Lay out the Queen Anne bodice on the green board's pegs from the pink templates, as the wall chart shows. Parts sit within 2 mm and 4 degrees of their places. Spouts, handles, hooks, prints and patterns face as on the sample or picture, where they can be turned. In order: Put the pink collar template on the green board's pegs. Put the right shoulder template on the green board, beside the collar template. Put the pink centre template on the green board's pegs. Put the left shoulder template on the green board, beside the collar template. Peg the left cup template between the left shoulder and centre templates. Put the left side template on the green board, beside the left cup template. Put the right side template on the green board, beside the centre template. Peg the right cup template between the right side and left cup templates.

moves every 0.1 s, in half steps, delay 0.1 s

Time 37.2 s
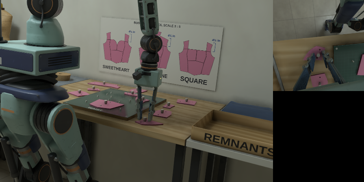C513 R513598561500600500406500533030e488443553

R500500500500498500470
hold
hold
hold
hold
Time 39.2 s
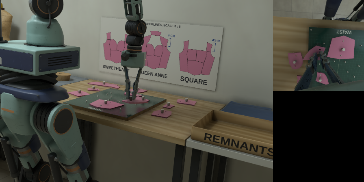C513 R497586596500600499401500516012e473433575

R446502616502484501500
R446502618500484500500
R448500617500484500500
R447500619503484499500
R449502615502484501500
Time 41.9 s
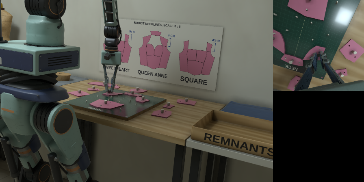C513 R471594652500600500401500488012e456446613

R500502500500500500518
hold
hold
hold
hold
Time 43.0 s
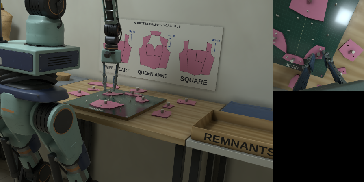C513 R471590652500600500401500487030e456443610

R540488546500476500500
R557498565499466502500
R568502579499458502500
R576502587500454500500
R576502587503452499500
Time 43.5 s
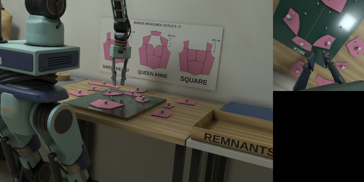C513 R483587666499600499407499462030e464451612

R576502587503452499500
R576502587503454499500
R566506576503462499500
R547510554501472498500
R528510534502484496500
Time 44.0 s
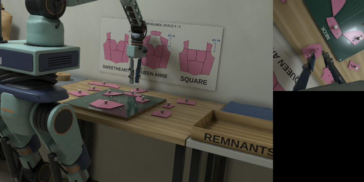C513 R504588690499600499433498426030e472481620

R512506517504494497500
R504502506503498499500
R501500503
hold
hold
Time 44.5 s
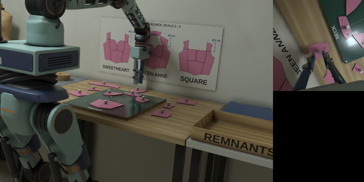C513 R506590693499600500437499422030e472484621

hold
hold
R501508498
R500518496
R500528496
R501530498
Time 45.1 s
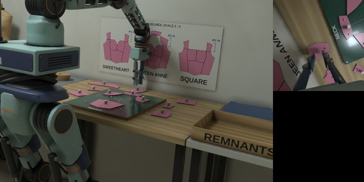C513 R506592693500600500437500422030e472486621

R500526500
R500518500
hold
R500502500
R500500500500500500470
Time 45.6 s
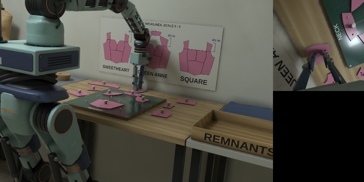C513 R506597692500600500437500422030e472489621

hold
hold
R500500500
hold
hold
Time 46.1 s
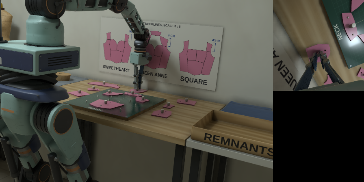C513 R506597692500600500437500422013e472489621

hold
hold
R500490500
R500476500
R499454497500502500500
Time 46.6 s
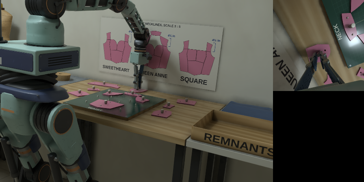C513 R506595693500600500437500422012e472487621

R496442494500506500500
R493454483500520500500
R483476470500538500500
R477492456500554500500
R473496445499566502500
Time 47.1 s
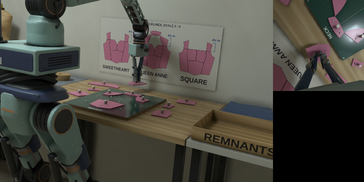C513 R503586686501600500418501442012e471471617

R470500441499572502500
R470500441499574502500
R470498443499574502500
R470498443497574501500
R468500442498574499500
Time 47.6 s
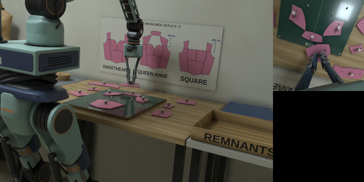C513 R495585670500600500400500508012e465455613

R470500441498572499500
R470500441499572502500
R470500441499574502500
R470500443500574500500
R470498443500574500500
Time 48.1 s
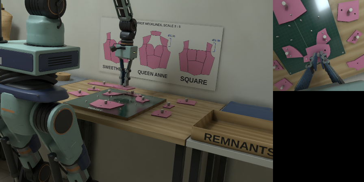C513 R488586656500600501425500566012e459446611

R470500441497572501500
R470500443497572501500
R468500442500572500500
R470500443500572500500
R471502444499570502500
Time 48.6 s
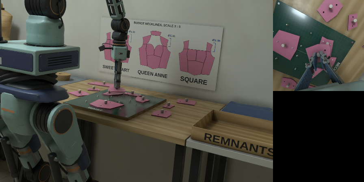C513 R479586640500600501485499599012e450439609

R474504448497566501500
R478508458498552499500
R484512473498534499500
R494510486499518502500
R498506495500506500500
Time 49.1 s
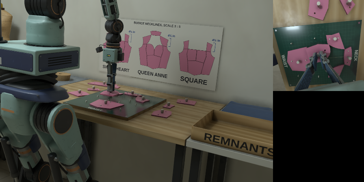C513 R474588629500600500534500594012e447436609

R498502499500502500500
hold
R500500500
hold
hold
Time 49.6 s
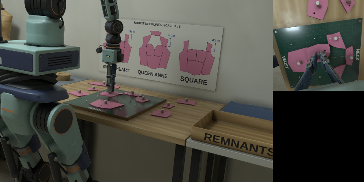C513 R473588629500600500535500594012e447436609

hold
R502504501500498500500
R504510502500496500500
R504514502
R502516501
R499516502
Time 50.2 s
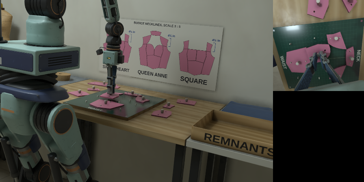C513 R474591629500600500533500594012e448438610

R499512502
R500510500
R501510498
R503508499
R502504501
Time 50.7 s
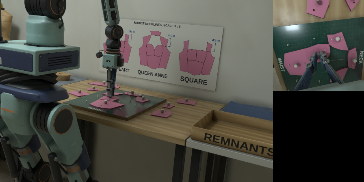C513 R474594629500600500533500594012e451441611

R502502501501498498500
hold
hold
R502502501500500500517
hold
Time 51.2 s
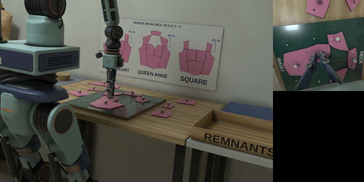C513 R474594629500600500533500594013e451441611

hold
hold
R498498499
R500488500
R500476500
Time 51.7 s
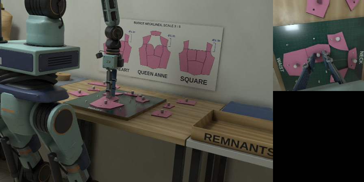C513 R474594629500600500533500594029e451441611

R498468508
R497470521
R493482552
R488494581
R482500607
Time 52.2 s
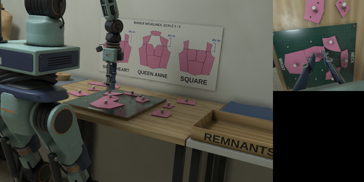C513 R472587640500600500533500595029e442438613

R480502621
R478502629
R481500628
R481500628
R481500628
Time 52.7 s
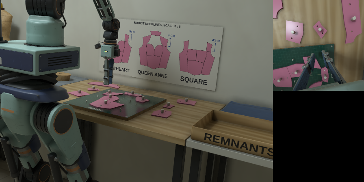C513 R467587671500600500533501595029e432449624

R480500630
R481500628
R481502626
R485504619503500499500
R487508596
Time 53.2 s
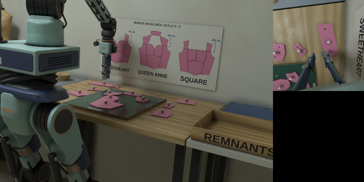C513 R460588708500600499532501595029e429477637

R492510567
R497508539
R501504516
R502502505
hold
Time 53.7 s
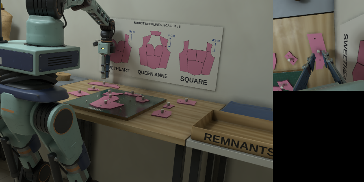C513 R458590717500600500532500595029e431490639

hold
hold
hold
hold
R498508499
R496518500
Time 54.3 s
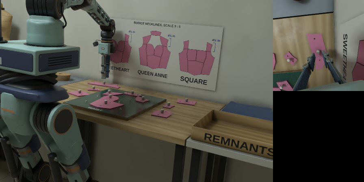C513 R458590717500600500532500595029e431490639

R496528500
R496530500
R497526501
R499518502
hold
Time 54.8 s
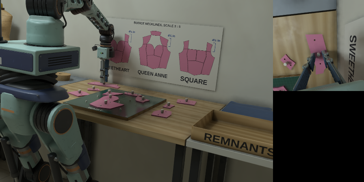C513 R457597717500600500532500595029e431495639

hold
hold
R500500500500500500471
R500502500
hold
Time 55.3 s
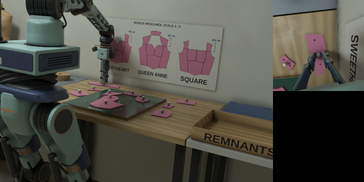C513 R457597717500600500532500595024e431495639

hold
hold
hold
hold
hold
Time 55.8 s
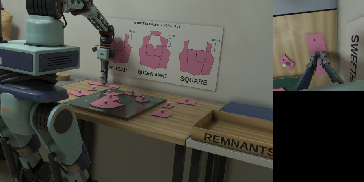C513 R457597717500600500532500595012e431495639

R500490500
R500476500
R499454497
R499442488500496500500
R497452465500482500500
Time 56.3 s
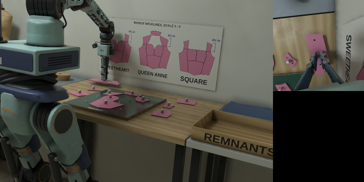C513 R457590717500600501532500595012e431490639

R495474436498470499500
R494490406498458499500
R492498387497448501500
R493500377497442501500
R493500372496442500500
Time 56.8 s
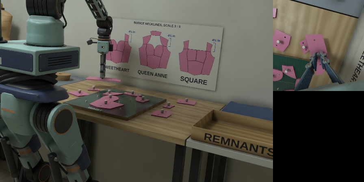C513 R457585691501600502489498599012e428457630

R490500373496442500500
R492502374495442502500
R492502374496440503500
R493500375497442501500
R492500374497442501500
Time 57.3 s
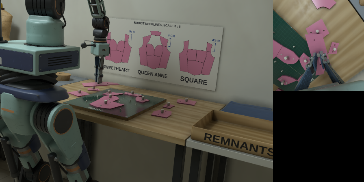C513 R455585661500600501443499582012e433442619

R491500376497442501500
R493502381497444501500
R494506388497448501500
R495510413497458501500
R495512440497470501500
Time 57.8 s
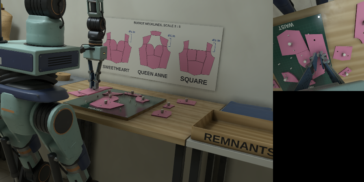C513 R453586629500600501410500543012e442432606

R497510470497486501500
R501506489
R501502498500500500500
hold
hold
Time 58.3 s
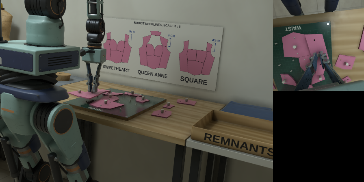C513 R453588623500600500406500533012e445432605

R500500500
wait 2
R500504500500498500500
R500510500
R500514500
R500516500
R500514500
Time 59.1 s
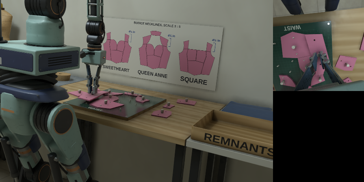C513 R453591623500600500405500533012e446434606

R500512500
R498510499
R500510500
R500508500
R500504500
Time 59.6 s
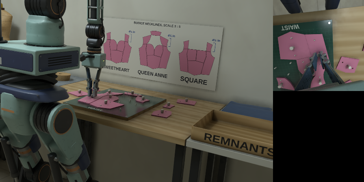C513 R453594623500600500405500533012e447437609

hold
hold
R500502500500500500517
hold
hold
hold
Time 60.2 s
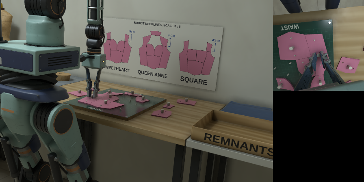C513 R453594623500600500405500533023e447437610

hold
hold
R500492500
R500482500
R496474500
R488468503
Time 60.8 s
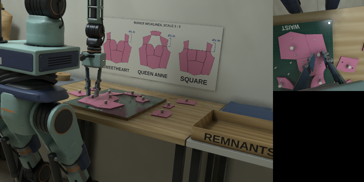C513 R453592623500600500405500533030e446434607

R464474511
R434488522
R405498532
R383502537
R372502541
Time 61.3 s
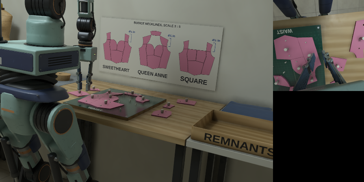C513 R436587628500600500405500533030e428431610

R372500541
R372500541
R376502540
R395506534
R422510525
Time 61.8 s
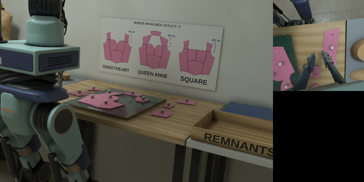C513 R404588638501600500406501533030e405433612

R453510515
R480508508
hold
hold
R500500500500500500500
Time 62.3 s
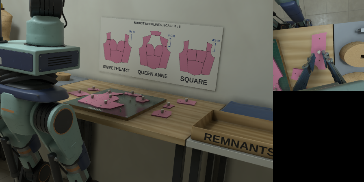C513 R392590642500600500405500533030e396436613

R500500500
hold
hold
hold
R498508499
R496518498
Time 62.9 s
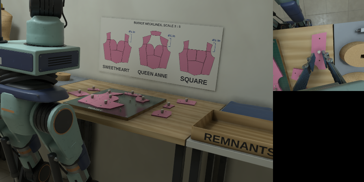C513 R392590642500600500405500533030e396436613

R496526500
R497528501
R498524499
R500518500
R500510500
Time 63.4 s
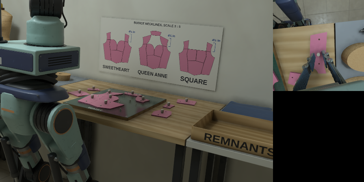C513 R391597642500600500405500533030e395442617

hold
hold
R500498500500500500470
R500500500
hold
hold
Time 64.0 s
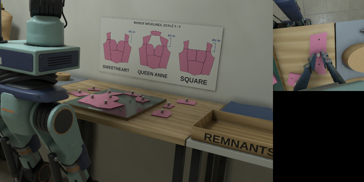C513 R391597642500600500405500533013e395442618

hold
hold
hold
hold
R500490500
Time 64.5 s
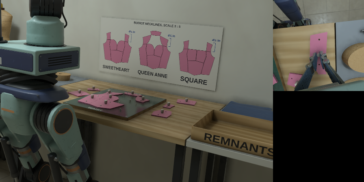C513 R391597642500600500406500533012e395442618

R500476500
R504456497
R512444494
R534454485
R561476474
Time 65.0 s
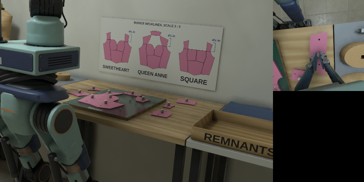C513 R392589641500600500405500533012e396435612

R589492463
R608498456500502500500
R614500453
R616500452
R619500451498502499500
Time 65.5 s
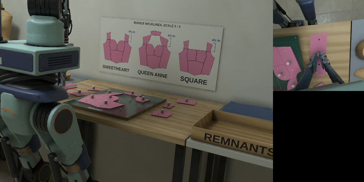C513 R417586631500600500406500533012e416430609

R620500449
R617500450
R619498451
R618498452501502498500
R618500452
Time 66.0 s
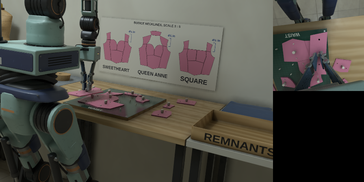C513 R453586616499600500406499534012e448429599

R619500451498502499500
R618500452498502499500
R616502453
R608504456501502498500
R585508466
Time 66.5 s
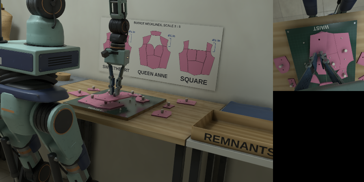C513 R483586604499600500406499535012e466431586

R558510477
R529508490
R511506496
hold
hold
